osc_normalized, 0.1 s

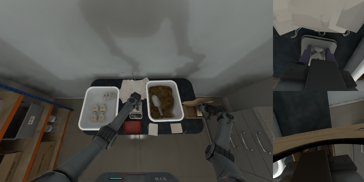R 431 -599 91, 31 1 -95, 1 -100 0, 16. L 481 3 43, 0 0 -100, -2 -100 0, 50. Base. Head 0 66. Camera 219 0 962, 41 0 -91, 0 -100 0

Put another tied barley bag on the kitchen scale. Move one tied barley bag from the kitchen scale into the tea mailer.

[0.017, -0.001, -0.094, 0.000, 0.000, 0.000, 0.81, 0.000, 0.000, 0.000, 0.000, 0.000, 0.000, -0.05, 0.000, 0.000, 0.000, 0.000, 0.000]
